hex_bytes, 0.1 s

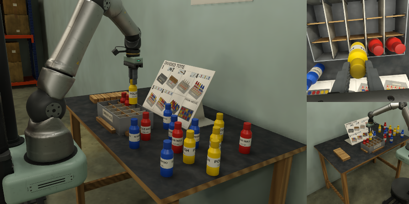R -93 279 1288, 0 100 0, -52 0 85, 25. Base. Camera 482, 0 28 96, 100 -1 0

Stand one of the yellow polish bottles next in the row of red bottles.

7FF806888800800800FFF800800800
